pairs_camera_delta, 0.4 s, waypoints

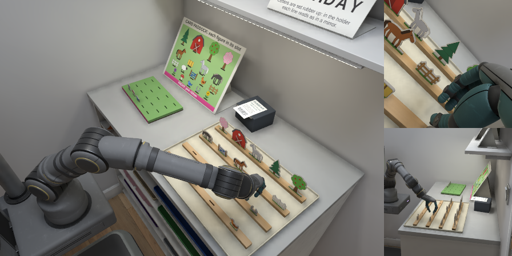R 173 196 804, 8 69 72, 81 -47 36, 15, tips 13 25 104, 18 53 105, 3 53 105. Base. Camera 769, -1 -73 -68

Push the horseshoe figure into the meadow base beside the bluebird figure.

position x=+11 y=+27 z=-8 rotation rx=-0.1 ry=+0.2 rz=-0.1 thumb thumb_x=+0 thumb_y=+0 thumb_z=+0 index index_x=+0 index_y=+0 index_z=+0 middle middle_x=+0 middle_y=+0 middle_z=+0 | base forward=+1 left=+1 turn_left=+0.0
